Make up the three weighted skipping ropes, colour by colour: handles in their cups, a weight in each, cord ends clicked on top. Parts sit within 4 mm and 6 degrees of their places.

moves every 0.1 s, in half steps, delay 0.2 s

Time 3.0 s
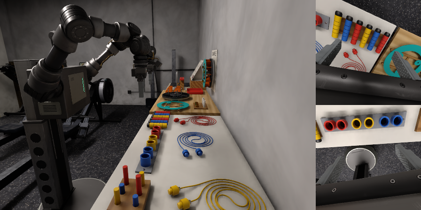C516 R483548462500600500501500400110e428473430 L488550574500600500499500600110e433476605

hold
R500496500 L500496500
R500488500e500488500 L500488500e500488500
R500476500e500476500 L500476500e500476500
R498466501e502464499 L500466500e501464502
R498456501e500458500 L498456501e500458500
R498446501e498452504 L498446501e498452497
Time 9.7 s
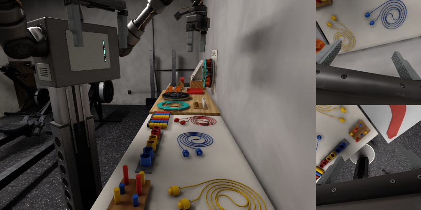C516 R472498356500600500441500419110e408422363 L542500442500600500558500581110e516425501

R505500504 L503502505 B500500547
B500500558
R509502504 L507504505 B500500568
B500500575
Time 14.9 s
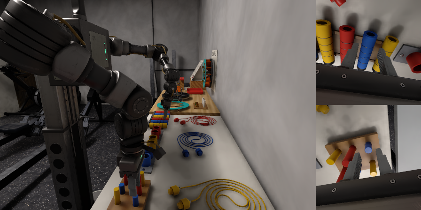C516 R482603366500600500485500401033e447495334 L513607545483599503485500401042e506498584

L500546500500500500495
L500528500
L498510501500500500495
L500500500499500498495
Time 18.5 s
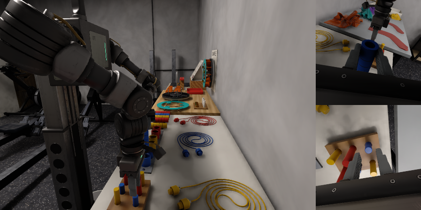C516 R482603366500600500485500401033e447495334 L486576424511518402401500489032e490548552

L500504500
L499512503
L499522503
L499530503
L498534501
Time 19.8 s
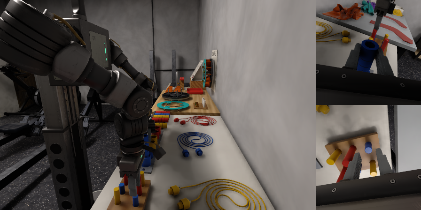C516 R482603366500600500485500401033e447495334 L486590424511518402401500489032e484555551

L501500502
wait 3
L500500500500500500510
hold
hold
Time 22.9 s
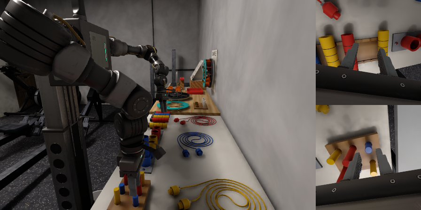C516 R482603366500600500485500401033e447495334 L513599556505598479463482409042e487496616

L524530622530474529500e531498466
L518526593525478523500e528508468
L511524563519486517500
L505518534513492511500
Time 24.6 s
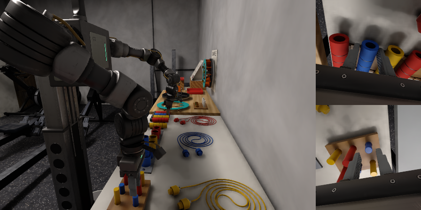C516 R482603366500600500485500401033e447495334 L518618584483599502485500401033e494505605

L500500500
L500500500500500500495
L500498500500500500504
L500484500
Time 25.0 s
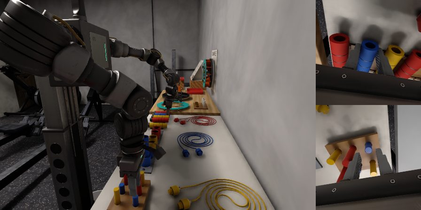C516 R482603366500600500485500401033e447495334 L518618584483599502485500401033e494505605

L500466496
L496442477493506495500
L493426451484514488500
L488422417476522482500
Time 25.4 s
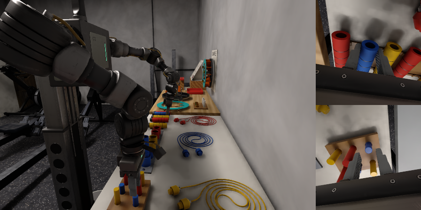C516 R482603366500600500485500401033e447495334 L518612583484599501484498401032e493501608

L482426388468528477500e472462536
L479438369465532474500e478476526
L479444362462534473500
L479452358459534473500
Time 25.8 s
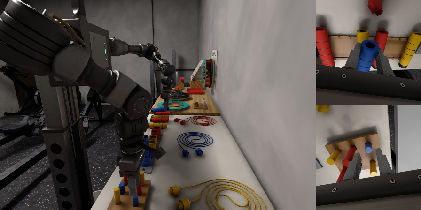C516 R482602366500600500485500401033e447495334 L515598563498599484465484408032e488493615

L476456357459532473500
L474460356462532473500e505524493
L473460355461534472500e513530479
L473464352461534472500
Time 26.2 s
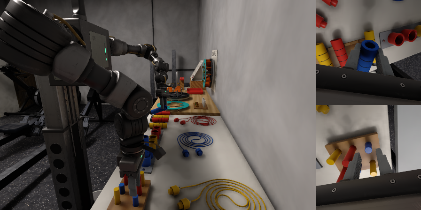C516 R482603366500600500485500401033e447495334 L510588535509590458441470425032e486496616

L474466354461532472500
L473470355462532473500
L471470356462534473500e524564449
L467472353461534472500e525568440
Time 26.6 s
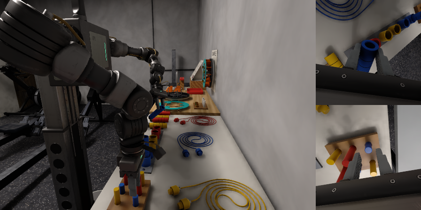C516 R482603366500600500485500401033e447495334 L504581506512574434421467449032e490505610

L468474355461532472500e522574430
L467478353461532472500e521578419
L469480357461532472500e519576411
L466484356461534472500
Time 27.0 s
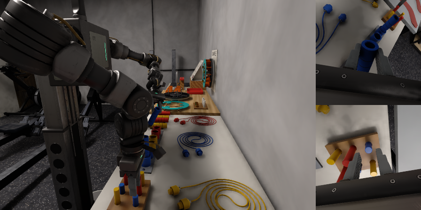C516 R482603366500600500485500401033e447495334 L498576477506552415406474477032e495519596

L466490359462532473500
L469498373465530474500
L473506396468526477500
L479514427476520482500
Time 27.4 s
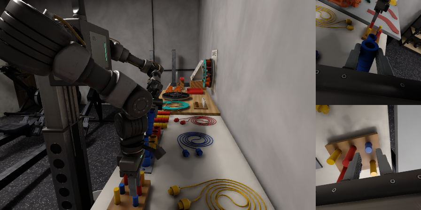C516 R482603366500600500485500401033e447495334 L491573450494528404401489503032e497532576

L487518457484514488500
L494514481
hold
hold
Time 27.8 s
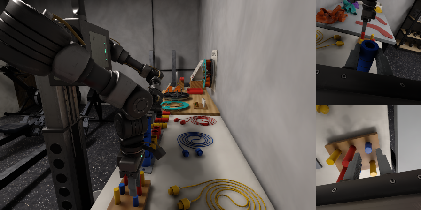C516 R482603366500600500485500401033e447495334 L488576439485517403401500515032e496539565

hold
L501508502499500498500
L501518502
L499528503
L500532500
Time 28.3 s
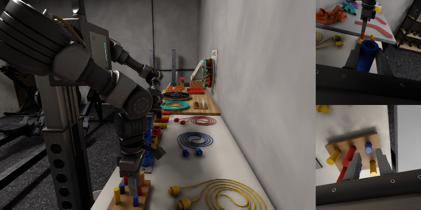C516 R482603366500600500485500401033e447495334 L488578439485517403401500515032e495540565

L500536500
L500534500
L500534500
L500534500
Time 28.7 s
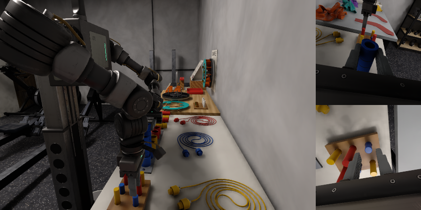C516 R482603366500600500485500401033e447495334 L488584439485517403401500515032e493543564

L500530500
L498522501e497506490
L498512501
hold
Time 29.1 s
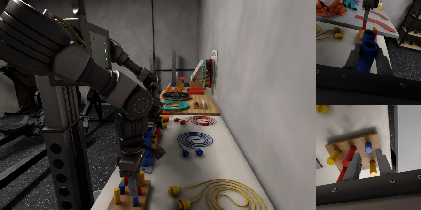C516 R482603366500600500485500401033e447495334 L488590439485517403401500515032e491546562

hold
hold
R498516501 L500500500500500500490
R498534501
R498542501
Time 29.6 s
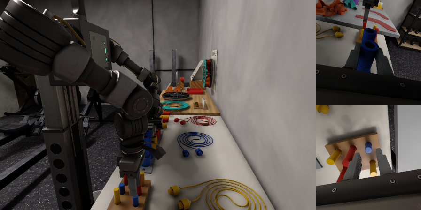C516 R482603366500600500485500401033e447495334 L488591439485517403401501515032e491546562

R500536500499502498467 L500500500500500500510
R500520500
R500506500500500500500
hold
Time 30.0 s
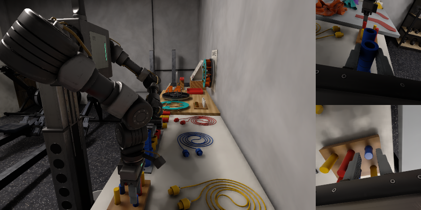C516 R482611366500600500485500401027e449499335 L488591439485517403401500515042e492546562

hold
hold
R500496500 L500496504
R500482500 L504486523
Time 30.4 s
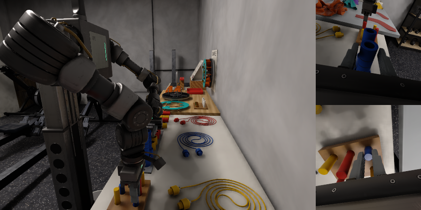C516 R482611366500600500485500401017e449499335 L488591439485517403401500515042e491546562

R498466501 L507476544501498502500
R498446501 L512470558508494507500
R503432505500498500500 L514472561516486512500
R524428514500490500500e507466501 L521480569527476519500
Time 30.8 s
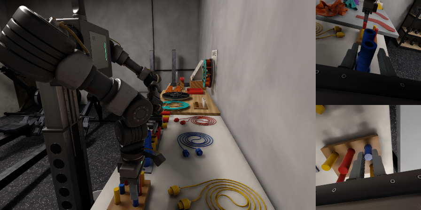C516 R482606366500600500485500401017e448498334 L489588445486518403401499514042e492544566

R546430529500478500500e538464515 L523494581536468528500
R554430559500464500500 L527504588540464530500
R549428587500454500500 L529514592540464530500
R536430608500448500500 L527516593540464530500
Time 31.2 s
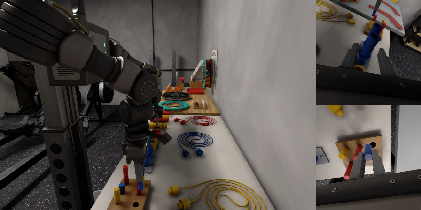C516 R489591372500600500499500400017e452490336 L494585461501540408402481491042e494533584

R523436613498446501500 L525518592541466532500e515436535
R512442622499446503500 L525520592541464532500e522430522
R506448623501446502500 L525524592541464532500
R496458627501446502500e589468588 L523528593543464531500
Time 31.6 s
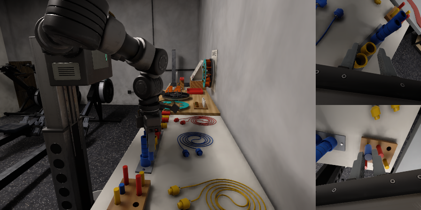C516 R495577394500600499535499406017e469483346 L499588480511565424414468460042e496522592

R485466624500448500500e584468591 L523528593543464531500
R470480609500452500500e573474592 L521528594543464531500
R460494587500456500500e558478582 L521528594541464532500
R460508555501468502500e538486559 L518530593541464532500
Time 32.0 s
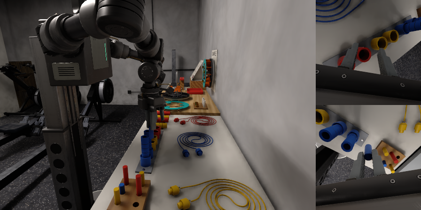C516 R493570418500600499566499425017e486477364 L504594499512585449435468431042e500510592

R469512527501478502500 L518530589544466533500
R482510508 L516534590544466533500
L514534586544464533500
L511534576540466530500
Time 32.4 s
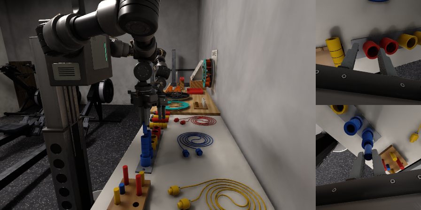C516 R486572426499600499578500437017e492476373 L508600517501597477460479411042e504502587

R498498501 L509530564535470526500
L505528545525478520500
L500522525517486513500
L499514510
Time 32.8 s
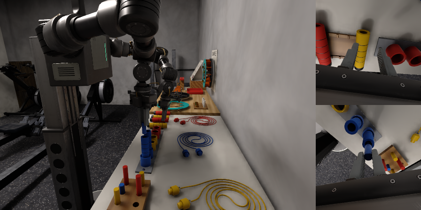C516 R486572426499600499578500437017e492476373 L510606530486599499482496402042e507503580

L499504503504498502500
hold
hold
hold
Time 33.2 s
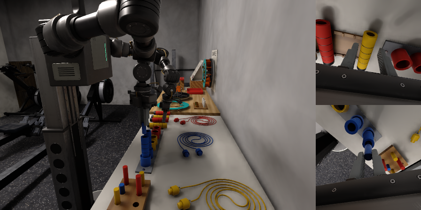C516 R486572426499600499578500437017e492476373 L510608532483598502485500401042e507504578

R501508502
R503516501
R503526501
R500534500
R500544500
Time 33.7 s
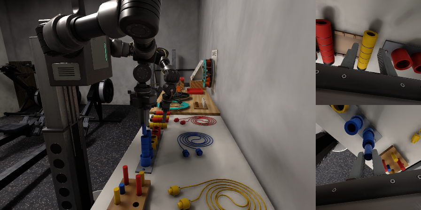C516 R486574426499600499578500437017e492479373 L510608532483598502485500401042e507504578

R498548501
R500540500
R500524500
R500510500 L500500500
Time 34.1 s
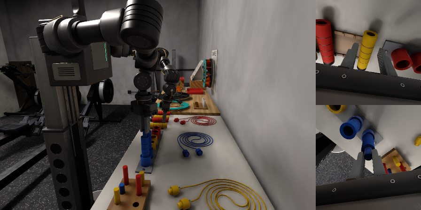C516 R486583426499600499578500437017e493487374 L510608532483598502485500401042e507504578

hold
hold
hold
R500500500500500500516
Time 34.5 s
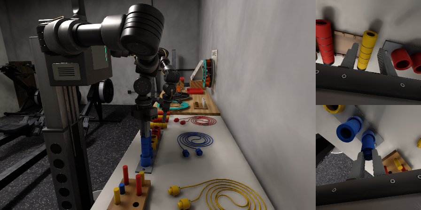C516 R486585426499600499578500437017e493488374 L510608532483598502485500401042e507504578

hold
hold
hold
hold
hold
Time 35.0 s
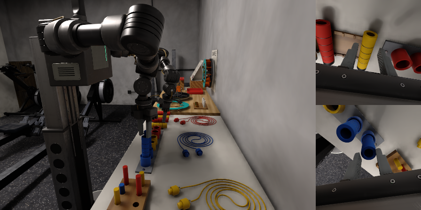C516 R486585426499600499578500437033e493488374 L510608532483598502485500401042e507504578

R500488500
R500468500
R509444495
R522424485e484430479
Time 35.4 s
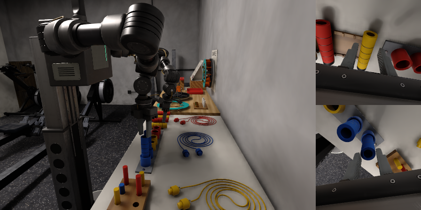C516 R486583426499600499578500437033e493486373 L510608532483598502485500401042e507504578

R528426456e463430452
R523446418e437452418
R505486387500500500500e418490397
R484526378e411524396
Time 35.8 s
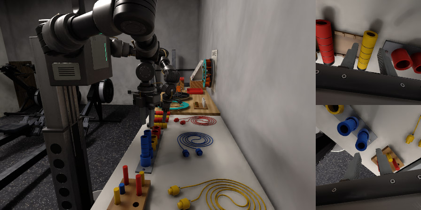C516 R491569418499600499578500437033e486474364 L510608532483598502485500401042e507504578

R467558385e412544405
R457576396500500500500
R452582408
R444590417
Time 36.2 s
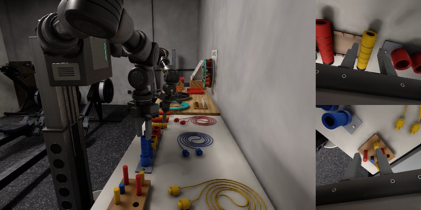C516 R486578395499600500578501437033e467481345 L510607531483598502485500401042e507504577

R441588432e417564451
R442582450501500497500
R451564470
R463544487
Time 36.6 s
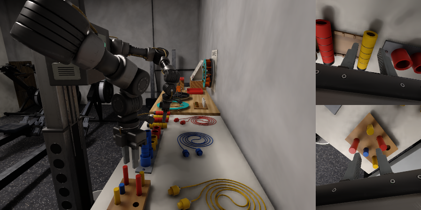C516 R474596381500600500578500438033e451494335 L510608532483598502485500401042e507504578

R476526498
hold
hold
hold
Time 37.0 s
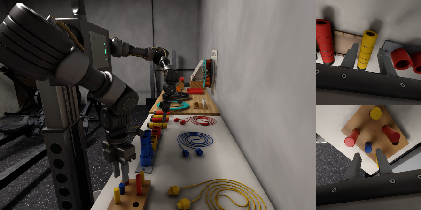C516 R469603379500600500578500438033e447497334 L510608532483598502485500401042e507504577

hold
R500518500
R501534502
R498542501
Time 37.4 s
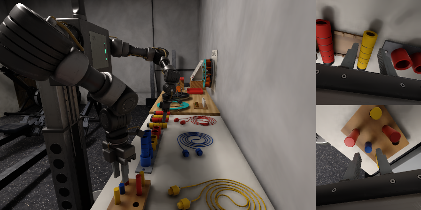C516 R469603379501600500578500437033e447498334 L510608532483598502485500401042e507504577

R501534502500500500467
R500520500
hold
hold
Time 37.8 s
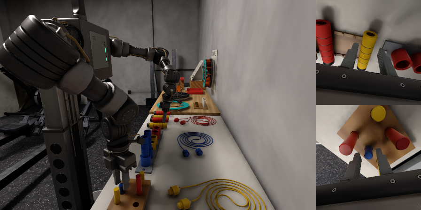C516 R469610380500600500578500437024e449502336 L510608532483598502485500401042e507504577

R500500500
hold
R500498500
R500484500
R500466500
R500444500
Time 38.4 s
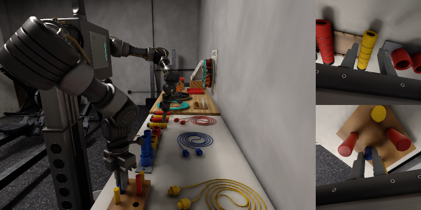C516 R469610380500600500578500437017e448501335 L510608532483598502485500401042e507504577

R501432502
R518424508e506458499
R538422515
R555418536
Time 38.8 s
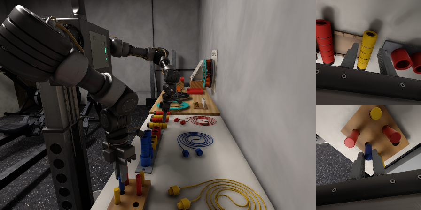C516 R469599380501600500578500437017e446495333 L510608532483598502485500401042e507504577

R560416558
R558422578
R554428591e600454567
R547440600e604452577 Le502494499
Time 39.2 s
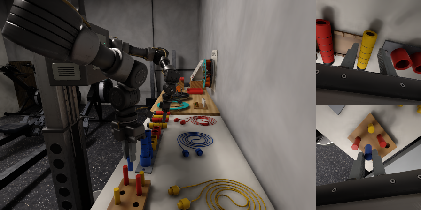C516 R480583388500600500578500437017e459486340 L510608532483598502485500401042e507504578

R543446609
R537456614501500502500
R530466618e590452610
R522476623e583454618
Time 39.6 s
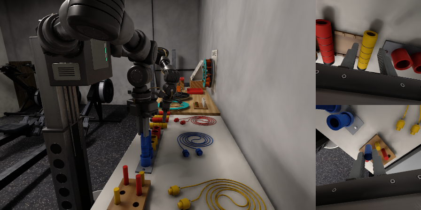C516 R489571408500600500578500437017e479477356 L510607532483598502485500401042e508503577

R511486620e572470622
R492506608
R480520583
R473526550
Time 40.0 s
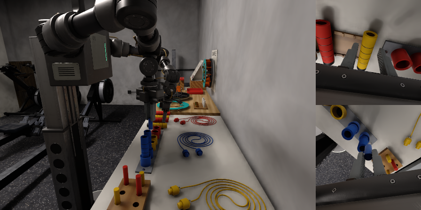C516 R493567432500600500578500437017e495472380 L510608532483598502485500401042e508504577

R475524521
R483516507
hold
hold
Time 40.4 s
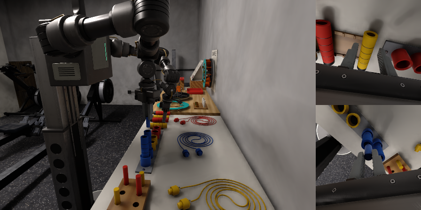C516 R489572441500600500578500437017e499476388 L510608532483598502485500401042e508503577

R500498500
hold
R502502499
R502510499
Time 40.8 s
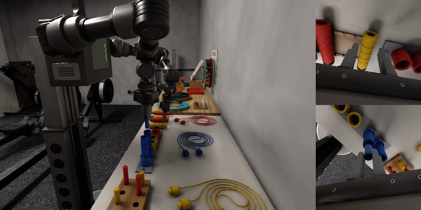C516 R488572441500600500578500437017e499476388 L510608532483598502485500401042e508503577

R500522500
R500530500
R500538500
R500546500
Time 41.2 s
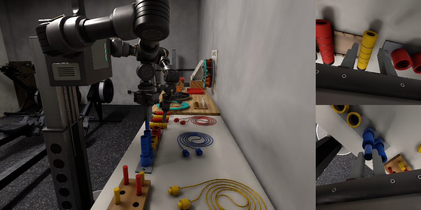C516 R488575441499600500578501437017e499480388 L510608532483598502485500401042e508503577

R500546500
R500534500
R500516500499500498500
hold
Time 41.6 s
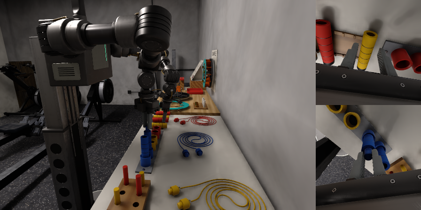C516 R489584441499600500578501437017e500488388 L510608532483598502485500401042e508503577

hold
hold
R500500500
R500500500500500500516
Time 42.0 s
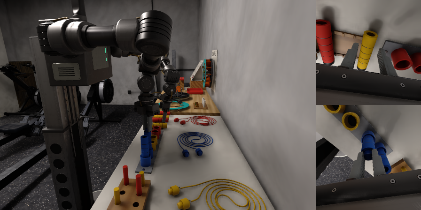C516 R488585441500600500578500437017e500488389 L510608532483598502485500401042e508503577

hold
hold
hold
R500496500
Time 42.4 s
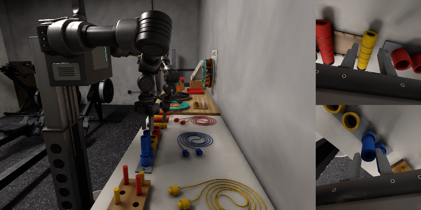C516 R489585441500600500578500437033e500488389 L510608532483598502485500401042e508503577

R500480500e501474502 Le500498500
R500460500500496500500
R504456500500482500500
R510464501500464500500
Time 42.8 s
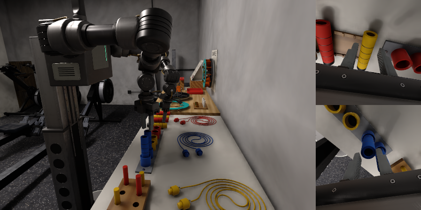C516 R489582441500600500579500438033e500484389 L510608532483598502485500401042e508503577

R525480504502442499500
R539492508504422500500
R545506507506414499500
R545514507506410499500e498502492
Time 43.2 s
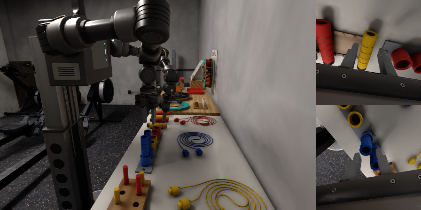C516 R493577442500600501596500470033e499480388 L510608532483598502485500401042e508503577

R541520507504410500500
R539522508504410500513
R539524508505410502500
R538524506505410502500
